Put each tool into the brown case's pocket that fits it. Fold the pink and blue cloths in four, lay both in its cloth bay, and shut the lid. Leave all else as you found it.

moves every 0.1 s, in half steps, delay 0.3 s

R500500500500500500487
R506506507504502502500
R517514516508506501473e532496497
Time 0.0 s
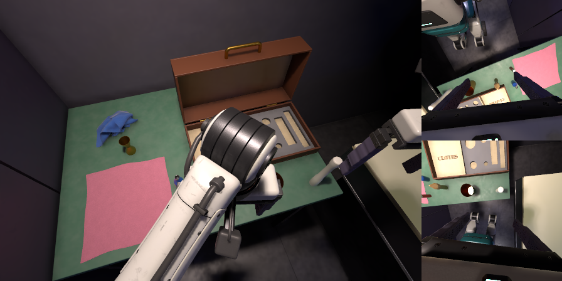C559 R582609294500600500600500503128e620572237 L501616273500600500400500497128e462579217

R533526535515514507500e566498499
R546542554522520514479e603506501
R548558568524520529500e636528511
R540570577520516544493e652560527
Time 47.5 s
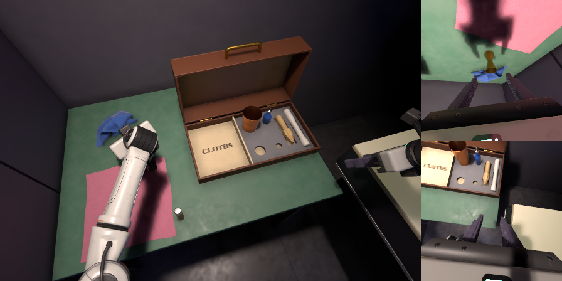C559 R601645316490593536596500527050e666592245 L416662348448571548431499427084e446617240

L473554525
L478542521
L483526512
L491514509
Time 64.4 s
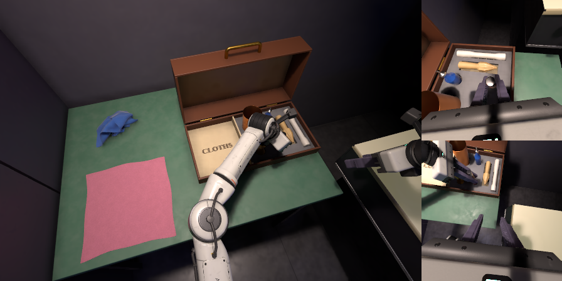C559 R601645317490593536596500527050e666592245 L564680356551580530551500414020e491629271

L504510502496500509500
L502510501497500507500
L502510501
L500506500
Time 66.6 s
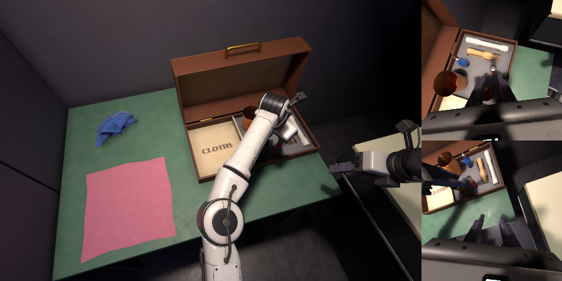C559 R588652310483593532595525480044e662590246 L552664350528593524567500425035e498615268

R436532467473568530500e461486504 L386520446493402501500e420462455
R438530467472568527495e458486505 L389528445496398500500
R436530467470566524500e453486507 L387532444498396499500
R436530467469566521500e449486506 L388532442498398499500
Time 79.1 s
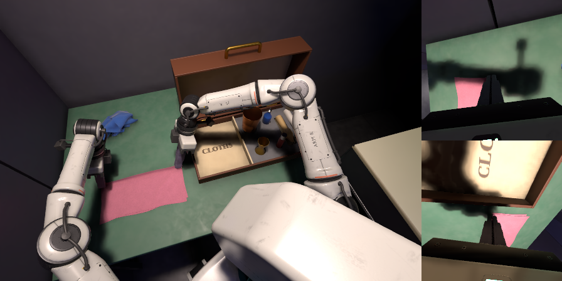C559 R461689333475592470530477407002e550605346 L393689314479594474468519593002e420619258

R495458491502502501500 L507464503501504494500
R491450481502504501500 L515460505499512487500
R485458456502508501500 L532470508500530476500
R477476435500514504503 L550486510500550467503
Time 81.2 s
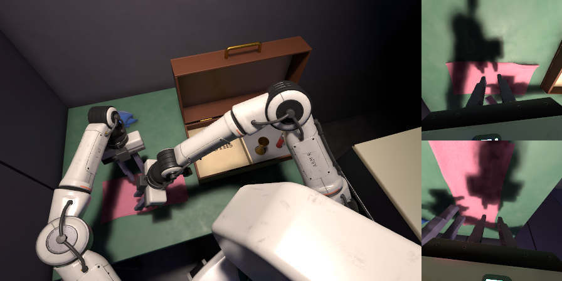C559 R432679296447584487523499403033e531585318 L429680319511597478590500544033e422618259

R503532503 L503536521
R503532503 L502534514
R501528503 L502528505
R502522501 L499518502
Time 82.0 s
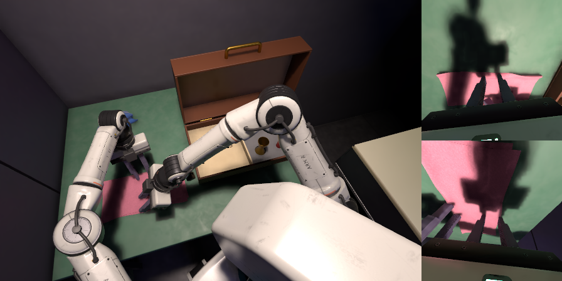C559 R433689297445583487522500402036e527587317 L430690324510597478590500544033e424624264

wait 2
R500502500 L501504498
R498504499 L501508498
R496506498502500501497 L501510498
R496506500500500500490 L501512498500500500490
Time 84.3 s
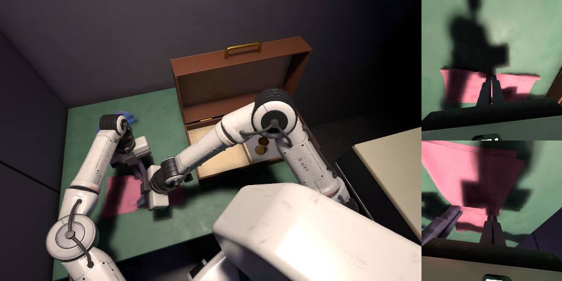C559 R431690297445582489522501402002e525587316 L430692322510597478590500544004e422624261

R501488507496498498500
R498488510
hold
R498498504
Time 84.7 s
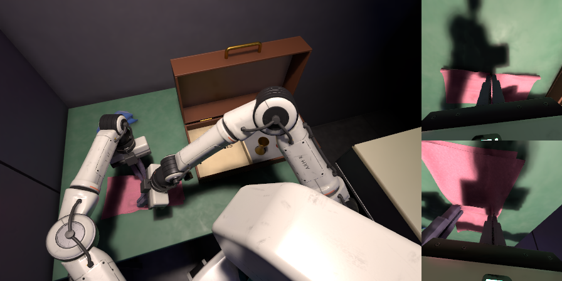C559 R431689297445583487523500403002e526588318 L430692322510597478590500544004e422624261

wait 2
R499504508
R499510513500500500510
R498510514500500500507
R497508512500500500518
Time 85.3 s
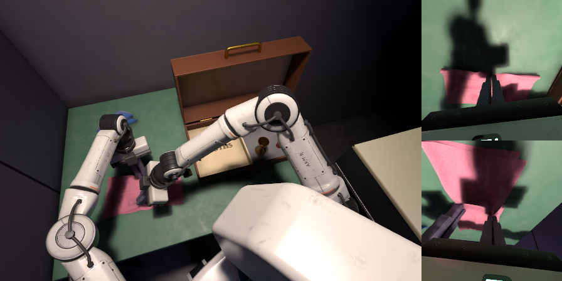C559 R431688298446583486523499403002e528589320 L430692322510597478590500544004e422624261

R497504507
R498500504500500500519
R499496502
R500496500500500500524
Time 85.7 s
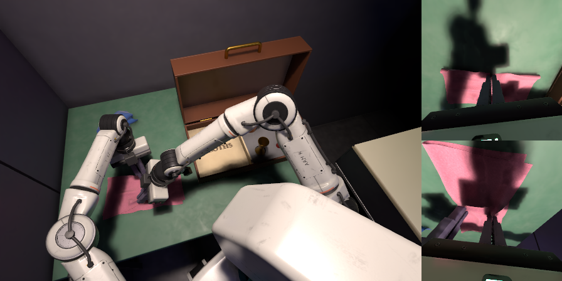C559 R430689301446583486523499403012e527591322 L430692322510597478590500544004e422624261

R502498496
R506498492
R512498488
R516500483
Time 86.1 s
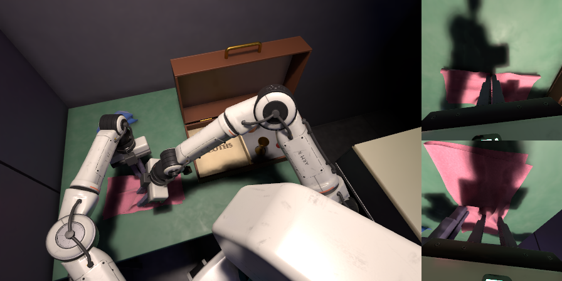C559 R430689301446583486523499403034e528591323 L430692322510597478590500544004e422624261

R512508488
R504512495
R500510500
R498506499
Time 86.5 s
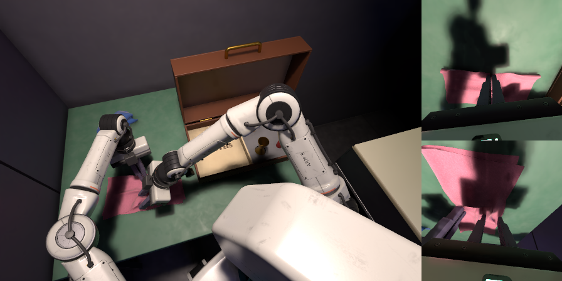C559 R433689299446583487523499403034e529588320 L430692322510597478590500544004e422624261

hold
hold
hold
hold
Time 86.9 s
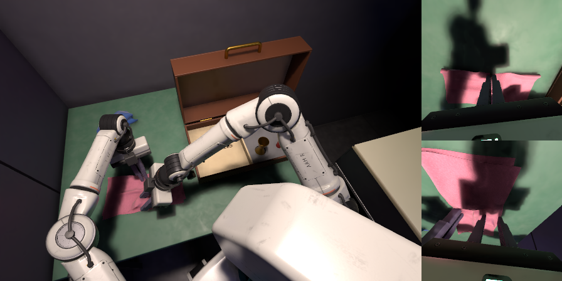C559 R433690298446583486523499403034e528588319 L430692322510597478590500544004e422624261

hold
R497504501
R496506500
R496506498500500500490
R498506499
R497506501501500498490
R496506500
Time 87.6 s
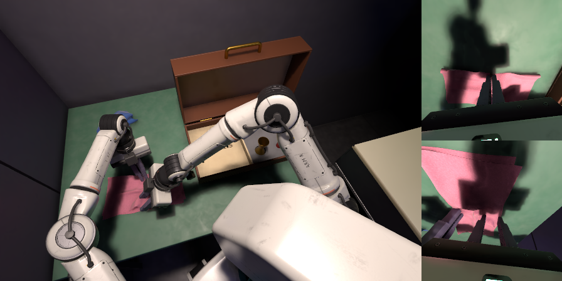C559 R433691298445583486523499403034e527588319 L430692322510597478590500544004e422624261

R496506498
R497506497498500499490
R496506498498500499490
R496506498498500499490
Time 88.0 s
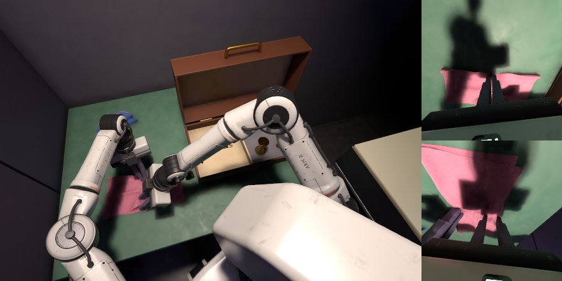C559 R432691298445583487523500403024e527588319 L430692322510597478590500544004e422624261

hold
R499506497501500498493
R499506497501500498493
hold
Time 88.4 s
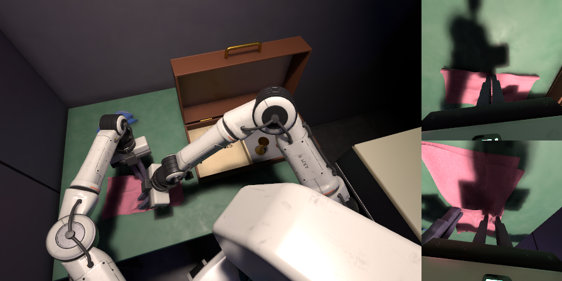C559 R431691298445583487522499403014e526589319 L430692322510597478590500544004e422624261

R498508499
hold
hold
hold
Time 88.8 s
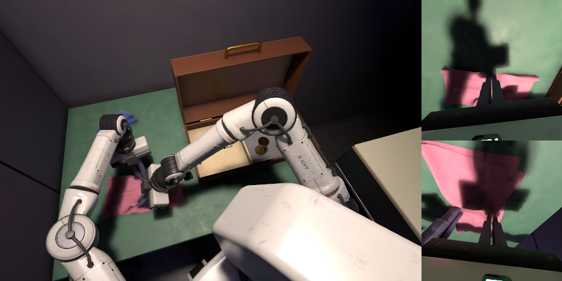C559 R431691297446583487522500403005e526589318 L430692322510597478590500544004e422624261

hold
R503502503
R504496511503500499500
R504496520506500501495
R504496526510500502507
R501498522508500501500
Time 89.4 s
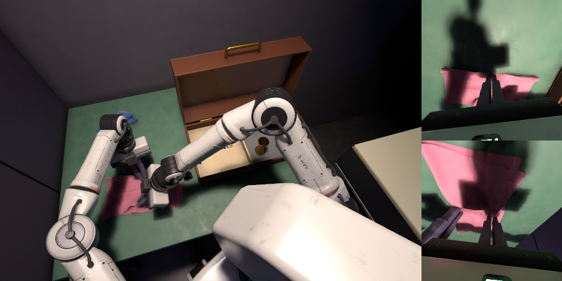C559 R431691298446583487522500403005e526589319 L430692322510597478590500544004e422624261

R501498513504500500518
hold
R500498504500500500526
R499498502
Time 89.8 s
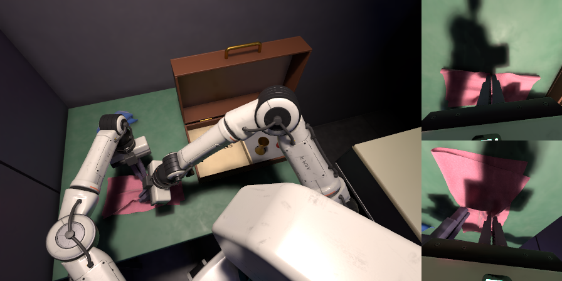C559 R432690302445583492522505403003e527587317 L430692322510597478590500544004e422624261

R499498497
R502498490
R506496483496500498500
R506498476494500499500
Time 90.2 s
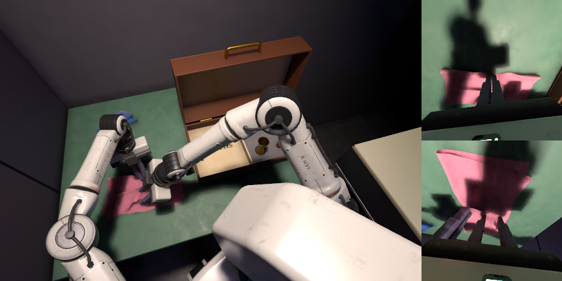C559 R432689303445583492522506403034e528587317 L430692322510597478590500544004e422624261

R506502476494500499500
R503508484
R501514494
R500512500
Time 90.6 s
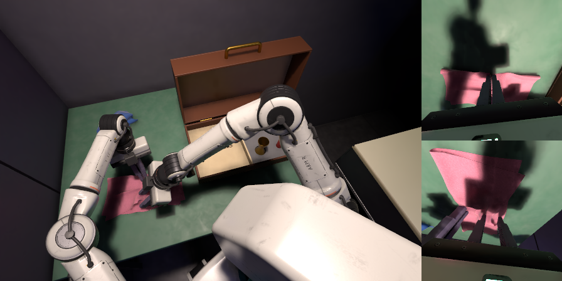C559 R433688300445583491522504403034e528586316 L430692322510597478590500544004e422624261

hold
hold
R500502500
R498504499
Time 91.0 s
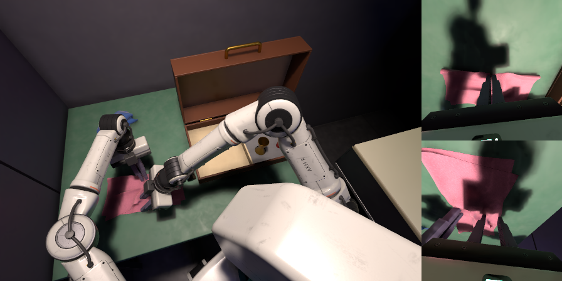C559 R434690297445583490523502403034e527586315 L430692322510597478590500544004e422624261

R496506500
R496508500
R497510501500500500490
hold
R502510501501500498490
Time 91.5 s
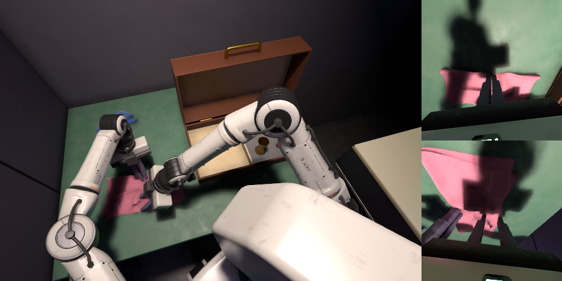C559 R433691297445583489522502403034e526586315 L430692322510597478590500544004e422624261

R504510502
R504510502501500498490
R504510500499500497490
R506512501499500497490
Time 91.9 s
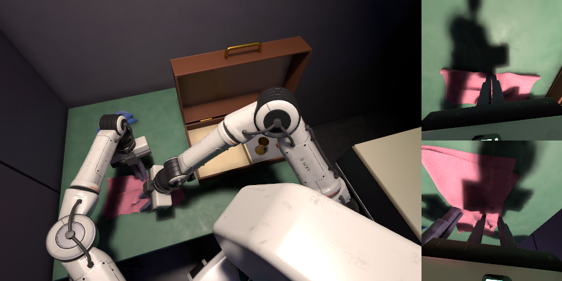C559 R433691297445583489522502403025e526586315 L430692322510597478590500544004e422624261

R505512502501500498490
hold
R504514500500500496493
R504514500500500496493
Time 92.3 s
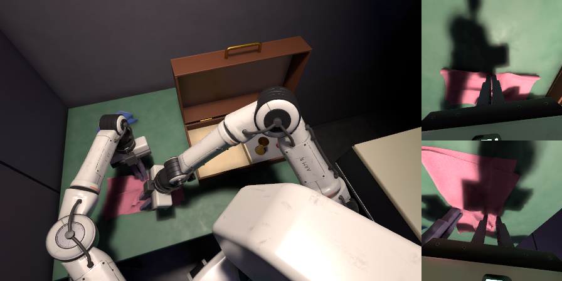C559 R433691297444582489522502403024e526586316 L430692322510597478590500544004e422624261

R503514497499500497495
hold
hold
hold
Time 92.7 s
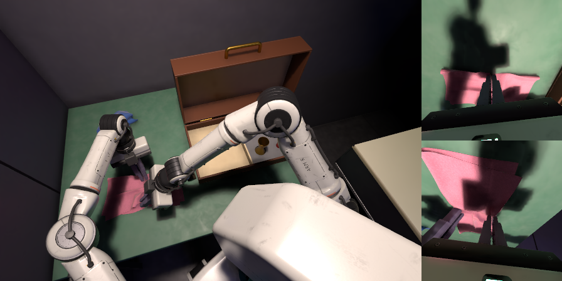C559 R433691298444582490522503403005e527586315 L430692322510597478590500544004e422624261

hold
hold
R505504498501500494500 L499500502
R507494499 L499488502501502498500
R503474497500498496500 L499470502505500498500
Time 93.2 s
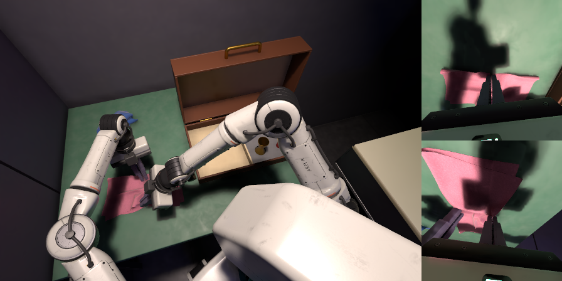C559 R433691298444582490522503403002e527586315 L430692322510597478590500544004e422624261

R501454498 L501454503508498497500
R504440502501498498500 L503442503508498497500
R510432502502496501500 L506434505508496497500
R516426503502492501500 L510424507511492496500
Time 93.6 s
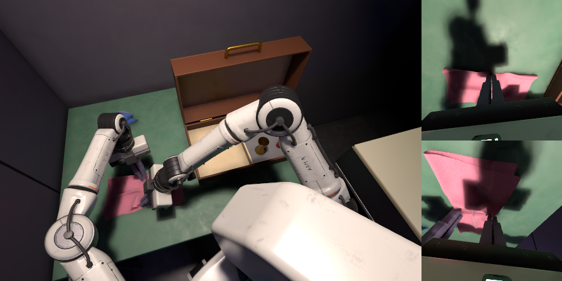C559 R434688298447584490523502403002e528585316 L430689322511597479590499543004e421622260

R520422505504490500500 L515420507511488496500
R524418506505488498500 L516420509512488497500
R527418508507486499500 L516420507512486499500
R534424511508482501500 L521424507509480500500
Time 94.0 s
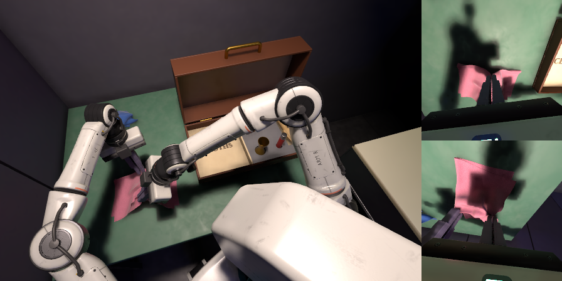C559 R436674298447584489526504403002e537582319 L432674323514598487588494546004e421616257

R542434515510478502500 L525434507507474499500
R554450520516470503500 L534448507506466496500
R565462527521462503500e568506529 L542462504502458495500
R571470532524458504500e573514533 L548470502501452492500
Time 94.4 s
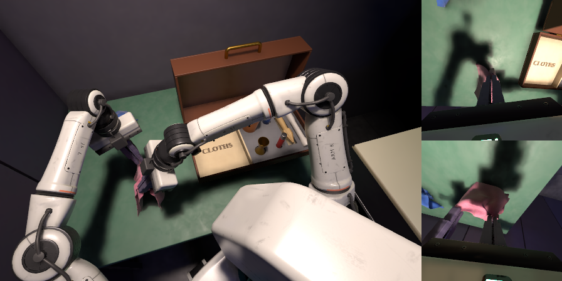C559 R442656300448584488536509407002e548579323 L435657324516599496582489556004e422608254

R576474535525456503500e576524537 L549474503501450492500
R578476536527454503500e576530535 L548476502502448490500
R577476537526454505500e576534530 L549476503504448491500
R578478536524454504500e574536527 L549476504504448491500e503470473
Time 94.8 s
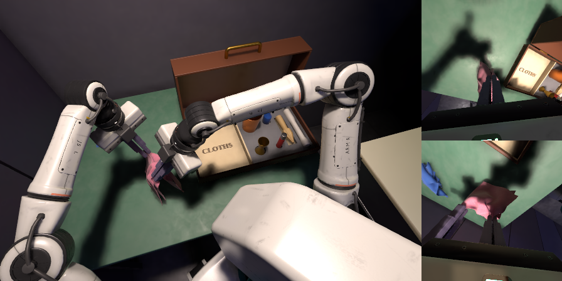C559 R456647306448584487558524422002e564581330 L444648325519598505561484577004e422602250

R578478536525456503500 L549476504504448491500
R576482537524458504500 L551480503504452491500
R575488534521462503500 L556486503507458490500
R572496535519466502500 L561494506507464490500
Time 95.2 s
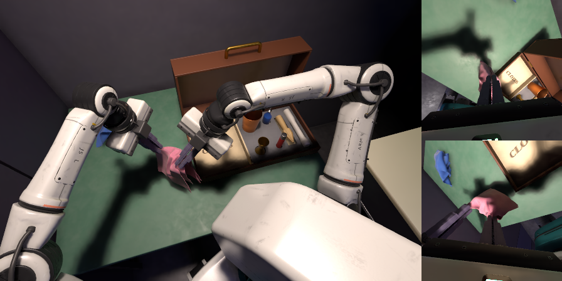C559 R473641313449585486578539452002e581588337 L455642326521596516526479594004e422597245

R570500534517470501500e556540503 L565498507506468487495
R568504533514474502500e555540499 L567502506506472487500
R569504531513474501500e552542497 L569504507508474488500
R569504531513474501500 L569504507508474488500
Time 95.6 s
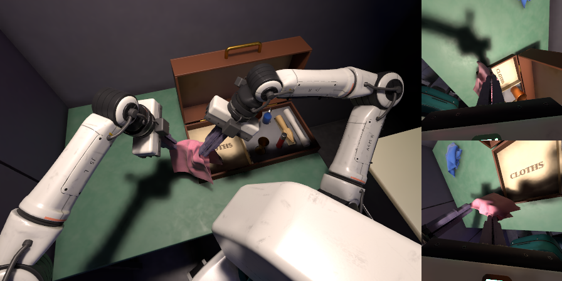C559 R489638321450585486586548483002e595598340 L467639327521594527493474596004e424591241

R567504532513476501500 L567504506507474485500
R561506530513478501500 L562502504507476485500
R555504525511480500500 L555502505505480489500
R540502518509484500500 L540502503503486493500
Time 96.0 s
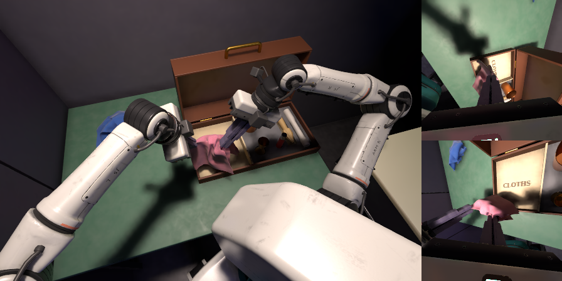C559 R504639328451586484586551506002e607608340 L482640328522590536471471591002e428587240

R525502513504490500500 L523502502502490495500
R510502507 L511500500
L504500502
R500500500502500501500 L502500501
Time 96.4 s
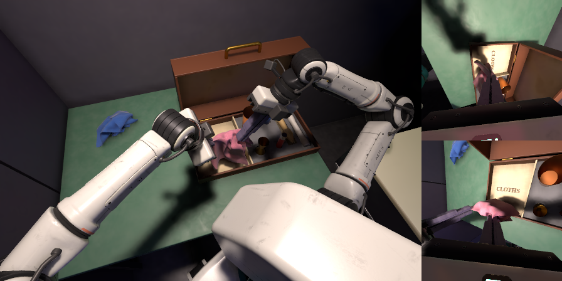C559 R516639334452586484583551522002e615616339 L494640329523587543455470584002e433583240

hold
hold
hold
hold
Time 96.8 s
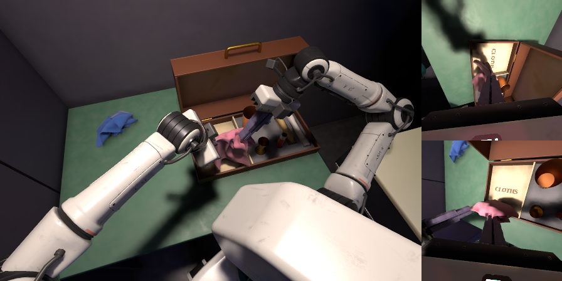C559 R517640334452586484583551524002e615617338 L495641330524587544453470583002e434583240

hold
hold
hold
hold
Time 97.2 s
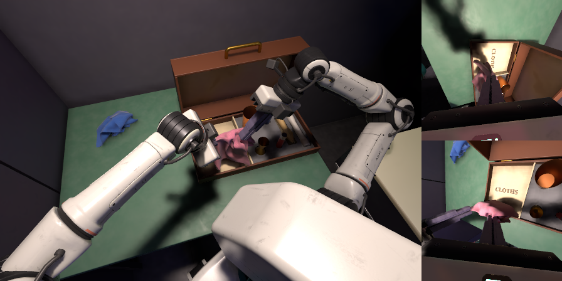C559 R517640334452586484583551524002e616617338 L495640330524587544453470583002e434583240

hold
R500508500 L500506500503498499500
R502516501 L500514500
R502528501503500499500 L498526499501500498500
R502538501506500496500 L497538501500500496500
R503548503507500494500e506506496 L497546501501500494500
R501552507506500492500 L496548505501502494500
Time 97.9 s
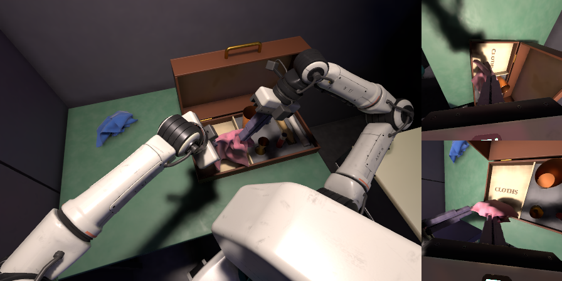C559 R517641334452586484583551525002e616618338 L495642330524586545452470583002e433583239

R499550517508502493500 L494546513501502494500
R494550528508502493500 L491546525499502493500
R492544538510502493500 L490544537499502493500
R488542545510500492500 L486542544501502492500
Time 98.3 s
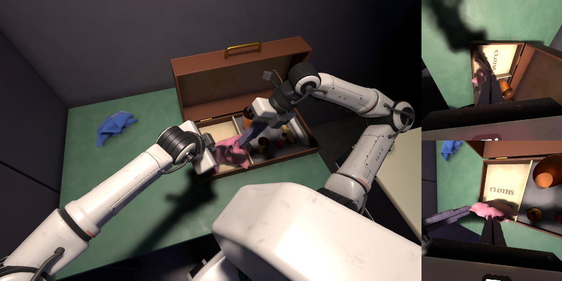C559 R518651335455589488585546527002e617620338 L495651330528585545452471583002e430586240

R486542551509500489500 L485540548501502492500
R485542552509502489500 L484538550501502492500
R488542551511502490500 L486538551501502492500
R488540551510502492500e473486512 L486538551501500492500
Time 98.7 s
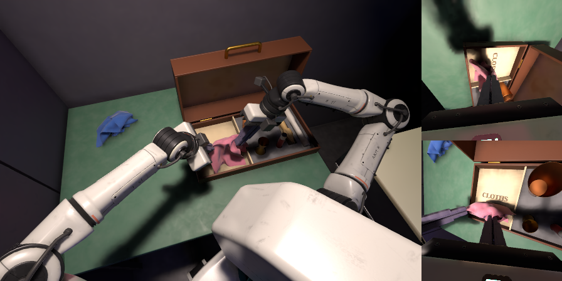C559 R516661343460592494587540529002e615620340 L492661337533583544452474584002e427594247

R485538552509502491500 L486538551501500492500
R486538555509502489500 L485538552501502492500
R486538555511502490500 L485536552501502492500
R487536553510502492500 L485534552501502492500
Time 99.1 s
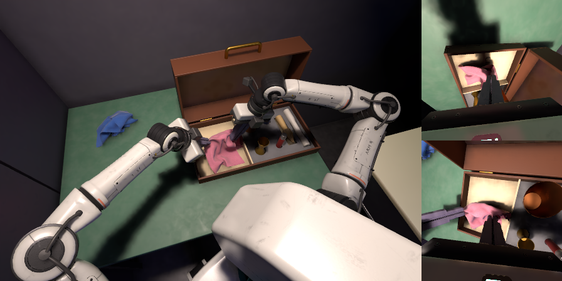C559 R513670354468595500590531530002e608618344 L489669348539581544452477585002e425604254

R488536550510502492500 L485534548501502492500
R491536544509502491500 L487532543501502492500
R493532534509502491500 L490530533501500494500
R497526525509502491500 L493526521501500494500
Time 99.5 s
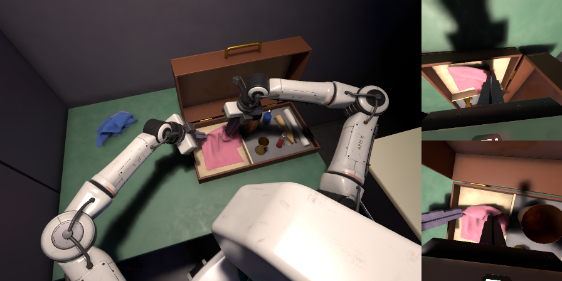C559 R510679366475597507593522530002e600616347 L486677360545578543453480586002e425617262

R501518513e481490502 L495518511
R501510507504500495500e491492500 L495510506501500498500
R503506503 L497504503
hold
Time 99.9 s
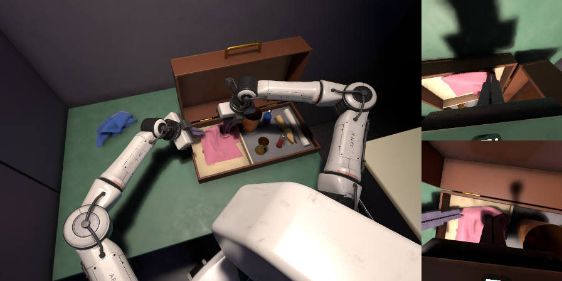C559 R508686374482597513594514531002e594616350 L484684367550575543453482586002e427626267

hold
hold
hold
R504490495498502499500 L498488495
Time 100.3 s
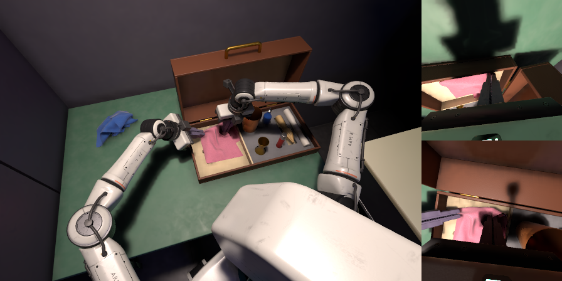C559 R508687375483597515594512531002e593615350 L484686368551574543453482586002e428628267

R505476489 L499474488
R506458481496500498500 L503456479498500499500
R510442474 L503440473
R510428467496500498500 L504426467
R511422461495500498500e505468485 L507418459
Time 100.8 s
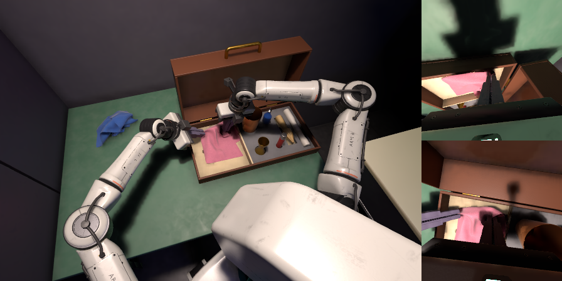C559 R508684373483598514594512531002e593614349 L484682366551575543453482586002e427627266

R512422455493500497500 L508418453500500500500
R514424449493500497500 L511420448499502497500
R518426442493500497500 L514422440
R519428434493500497500 L515426434
